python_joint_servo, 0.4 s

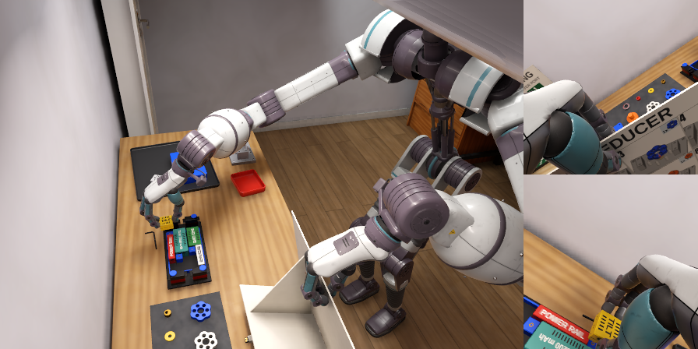R joints 78 24 -50 77 24 -80 52, 919 -148 95, -1 0 -100, 97 -26 -2, 34, tips 21 31 153, 34 85 155, 9 85 154. L joints 69 56 -25 102 64 -82 9, 754 402 296, 0 0 -100, -96 28 0, 0, tips 22 -47 153, 30 -66 155, 6 -66 154. Torso joints 479. Base. Camera 1109 751 943, -40 -69 -61, -87 49 3
right.servo_j([1.361, 0.416, -0.873, 1.341, 0.426, -1.393, 0.901])
right.gripper.move(0.034)
right.move_thumb(0.021, 0.031, 0.153)
right.move_index(0.034, 0.085, 0.155)
right.move_middle(0.009, 0.085, 0.154)
left.servo_j([1.206, 0.985, -0.429, 1.777, 1.116, -1.434, 0.164])
left.gripper.move(0.000)
left.move_thumb(0.022, -0.047, 0.153)
left.move_index(0.030, -0.066, 0.155)
left.move_middle(0.006, -0.066, 0.154)
torso.move(0.479)
base.move(0.000, 0.000, 0.000)

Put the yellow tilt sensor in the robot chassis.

right.servo_j([1.399, 0.246, -0.925, 1.219, 0.343, -1.403, 0.984])
right.gripper.move(0.019)
right.move_thumb(0.022, 0.041, 0.150)
right.move_index(0.034, 0.079, 0.154)
right.move_middle(0.009, 0.080, 0.152)
left.servo_j([1.206, 0.985, -0.428, 1.778, 1.117, -1.434, 0.165])
left.move_thumb(0.023, -0.057, 0.150)
left.move_index(0.030, -0.059, 0.152)
left.move_middle(0.006, -0.063, 0.152)
